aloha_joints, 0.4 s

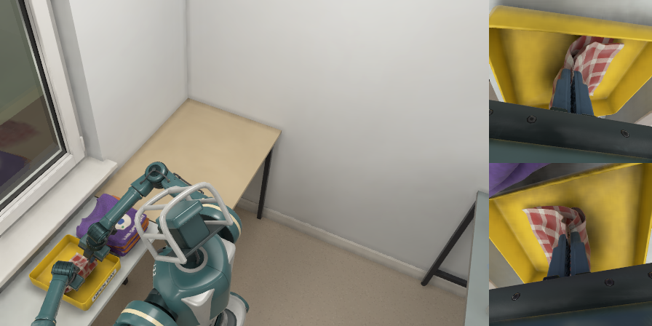R joints 93 19 -113 93 -106 60 171, 510 -38 86, 30 6 -95, -95 1 -30, 4. L joints 74 34 -89 98 -113 64 -27, 510 76 86, 27 -25 -93, 96 -2 28, 3. Torso joints 414. Base. Camera -360 655 1649, 25 -67 -70, -90 -42 7
[1.287, 0.598, -1.547, 1.708, -1.972, 1.121, -0.469, 0.03, 1.624, 0.328, -1.977, 1.624, -1.854, 1.050, 2.992, 0.03, 0.414, 0.000, 0.000, 0.000]

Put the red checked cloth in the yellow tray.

[1.260, 0.616, -1.593, 1.762, -2.061, 1.075, -0.400, 0.00, 1.410, 0.397, -1.775, 1.688, -2.090, 1.196, 3.003, 0.00, 0.412, 0.000, 0.000, 0.000]
